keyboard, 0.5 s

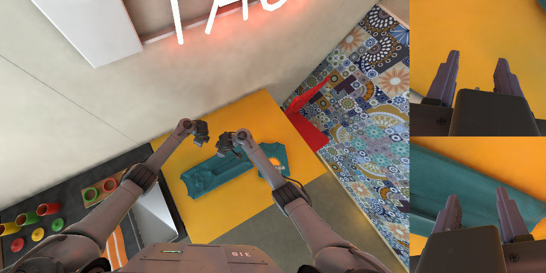R 104 884 199, 0 100 0, 46 0 89, 44. L -20 883 260, 0 100 0, -45 0 -89, 44. Base. Camera 1766, 0 95 31, 100 0 0

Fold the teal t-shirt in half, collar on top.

B 15 16 -9.8
